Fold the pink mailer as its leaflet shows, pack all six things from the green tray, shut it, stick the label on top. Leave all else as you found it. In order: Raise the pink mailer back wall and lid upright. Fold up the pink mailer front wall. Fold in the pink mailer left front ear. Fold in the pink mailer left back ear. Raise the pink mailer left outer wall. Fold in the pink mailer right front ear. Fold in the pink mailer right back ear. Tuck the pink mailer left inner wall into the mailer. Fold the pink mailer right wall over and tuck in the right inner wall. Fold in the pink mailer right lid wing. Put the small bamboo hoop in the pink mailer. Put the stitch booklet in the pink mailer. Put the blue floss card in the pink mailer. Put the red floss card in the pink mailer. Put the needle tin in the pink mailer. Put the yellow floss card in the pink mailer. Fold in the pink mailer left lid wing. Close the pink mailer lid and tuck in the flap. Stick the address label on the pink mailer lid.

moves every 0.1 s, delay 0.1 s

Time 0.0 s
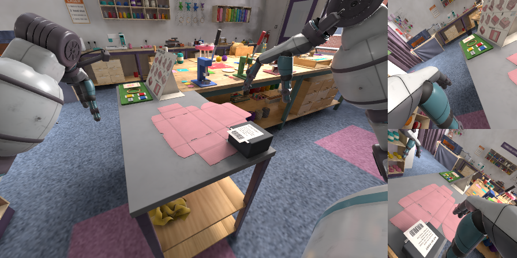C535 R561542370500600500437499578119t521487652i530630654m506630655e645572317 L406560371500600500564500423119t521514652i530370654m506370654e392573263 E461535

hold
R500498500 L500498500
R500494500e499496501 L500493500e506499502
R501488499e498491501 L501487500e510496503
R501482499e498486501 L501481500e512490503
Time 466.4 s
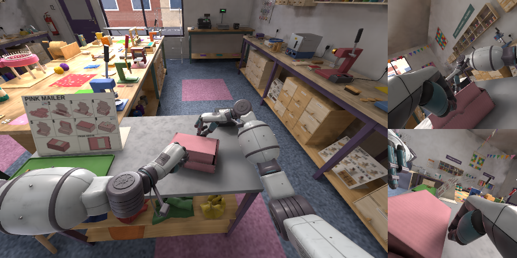C542 R509633390456589487412461527000t519549654i525565655m509555593e580630290 L491617338531580552459560431000t520449652i525437655m509444578e349576275 E500542

R502496503501501500500 L500497505498503501500e502458520
R502497502 L501498504498504501500e503462518
R502497502 L500498504498504501500e504463516
R502492502501503500500 L500496506497505502500e505458515
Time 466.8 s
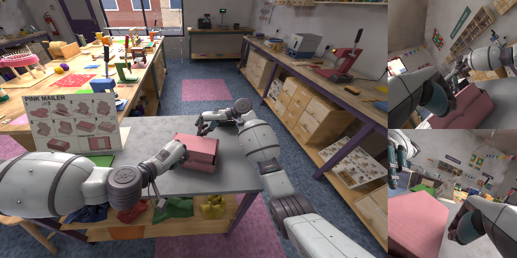C542 R510632391456589488412461528000t519549654i525565655m509555593e581630291 L491616339532581549455559433000t520449652i525437655m509444578e350559283 E500542

R505488501502505501500 L501496508497506502500e508452517
R507485500502507501500 L502496509497507502500e510452516
R508486500502507501500 L502497509497507503500e510458513
R507484501503507501500 L502495509497507503500e510463510
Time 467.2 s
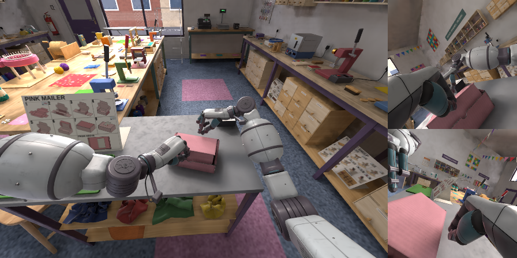C542 R511628391455589492414459532000t519549654i525565655m509555593e582631289 L492615342535583544449556435000t520449652i525437655m509444578e353542289 E500542

R509479500504510501500 L502497513496510504500e510461509
R513471500505515502500 L503498519495515505500e514459510
R518474500506518502500 L505498522495518506500e515460511
R520487498506518501500 L505500522495518506500e518467513
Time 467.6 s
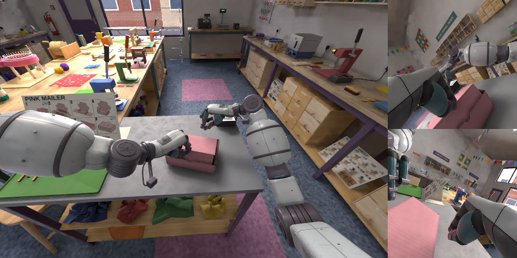C542 R515618392453588504421456542000t519549654i525565655m509555593e585633285 L493614347536586535437550441000t520449652i525437655m509444578e357526293 E500542

R522495498506518501500 L504504520495518506500e519477514
R521496498506519501500 L503508517495517506500e517489514
R521496498507519500500 L502514511496514505500e513502513
R520498497506519500500 L500520504497512504500e507512510
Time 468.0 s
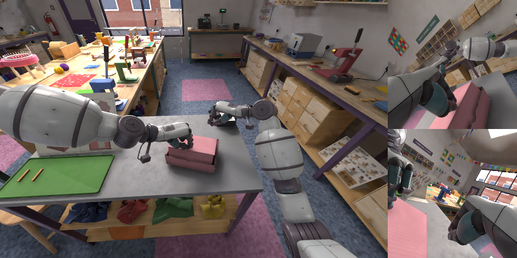C542 R524614393455586524435451558000t519549654i525565655m509555593e588639274 L494615355536591520420541457000t520449652i525437655m509444578e363517299 E500542

R520497498506518500500 L500520501498510503500
R520495498506518501500 L500518501499508503500
R521497498506519500500 L500518499499505502500
R520497499507519500500e477517476 L500514499
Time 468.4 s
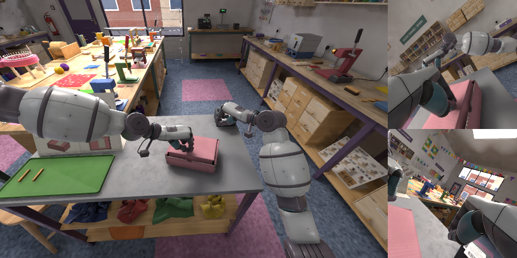C542 R533612392464583542452445568000t519549654i525565655m509555593e587645263 L494623356533594512412535468000t520449652i525437655m509444578e366523302 E500542

R520497499507519500500e475516477 L500508500
R519498498506519500500e487512478 L500504500
R520497499506519500500e491509480
R520498500506519500500e492508481
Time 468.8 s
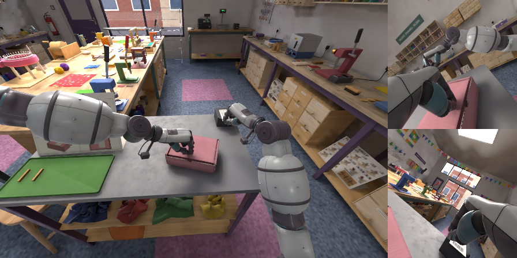C542 R543610392476579557472438573000t519549654i525565655m509555593e580651253 L495626355533594511411534469000t520448652i525436655m509444578e366526303 E500542

R519498500506519500500e493507483 Lt506470486
R519497500506519500500e494505485
R513498500504514500500e494504490
R506500501
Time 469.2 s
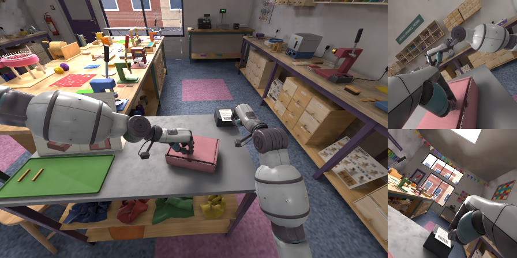C542 R552608392492573568492432573000t519549654i525565655m509555593e578654246 L494626355533594511411534469000t520448652i525436655m509444578e366526303 E500542

hold
R500501501
L500502500
hold
hold
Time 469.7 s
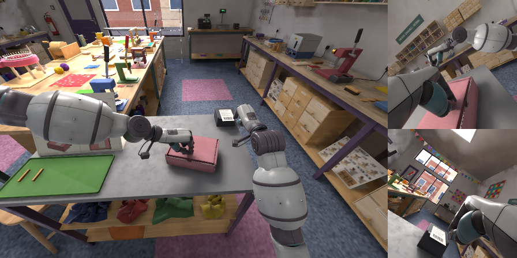C542 R553608392496572569496431572000t519549654i525565655m509555593e577654245 L494626355533594511411534469000t519448652i525436655m509444578e366526303 E500542

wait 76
Rt502497501i499507502m500500504
Rt502480503i499521504m499503522
Rt499461503i498543503m497527549
Rt501452499i503553498m497557554
Rt502465497i505537496m499569534
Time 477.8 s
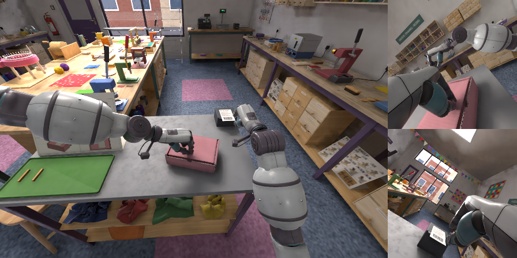C542 R553608392496572569496431572023t520530657i524587659m507559620e577654245 L494626355533594511411534469000t519448652i525436655m509444578e366526303 E500542

Rt502473495i505519497m500549511
Ri503510497
Rm500507499
hold
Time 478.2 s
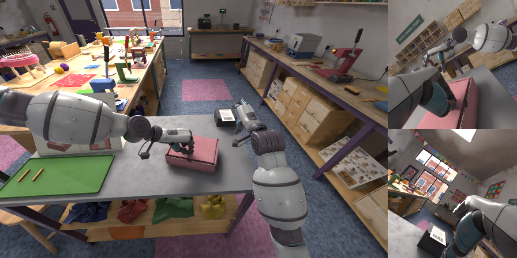C542 R553608392496572569496431572118t522489653i529626655m506628655e577654245 L494626355533594511411534469000t519448652i525436655m509444578e366526303 E500542

Re514497500
Re530493500
R500500501e540489501
Re541487502
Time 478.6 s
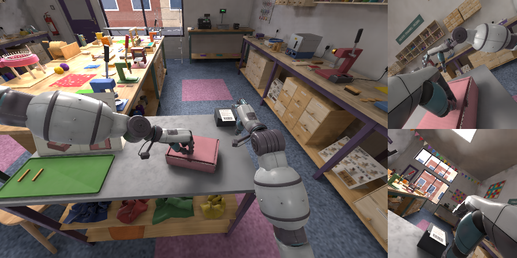C542 R553608392496572569496431572119t522486652i530626655m506631654e582653245 L495626355533594511411534469000t519448652i525436655m509444578e366526303 E500542

Re541485503
Re541484504
Re540482504
R500501500500500500500e538480505
